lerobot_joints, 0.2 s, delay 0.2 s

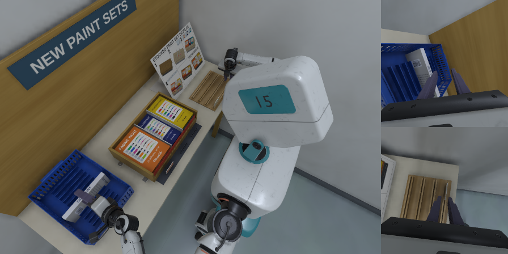R joints 105 93 -110 104 -111 90 -77, 349 -597 83, 0 -33 -95, -100 1 0, 22. L joints 95 89 -109 125 16 -40 -21, 559 394 192, 92 3 -40, 39 -16 90, 45. Torso joints 393. Base. Camera 136 373 1057, 21 -47 -85, -87 -49 5
{"right_j1.pos": 105.5, "right_j2.pos": 93.3, "right_j3.pos": -110.2, "right_j4.pos": 104.4, "right_j5.pos": -110.6, "right_j6.pos": 89.8, "right_j7.pos": -77.2, "right_grip.pos": 17, "left_j1.pos": 95.4, "left_j2.pos": 88.5, "left_j3.pos": -108.7, "left_j4.pos": 125.5, "left_j5.pos": 15.8, "left_j6.pos": -39.6, "left_j7.pos": -21.4, "left_grip.pos": 35, "t1.pos": 393.1, "forward.pos": 0.0, "left.pos": 0.0, "turn_left.pos": 0.0}

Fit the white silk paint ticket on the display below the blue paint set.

{"right_j1.pos": 105.1, "right_j2.pos": 93.6, "right_j3.pos": -109.9, "right_j4.pos": 102.9, "right_j5.pos": -111.1, "right_j6.pos": 89.1, "right_j7.pos": -78.8, "right_grip.pos": 17, "left_j1.pos": 95.4, "left_j2.pos": 88.5, "left_j3.pos": -108.7, "left_j4.pos": 125.5, "left_j5.pos": 15.8, "left_j6.pos": -39.6, "left_j7.pos": -21.4, "left_grip.pos": 35, "t1.pos": 393.2, "forward.pos": -0.1, "left.pos": 0.0, "turn_left.pos": 0.0}
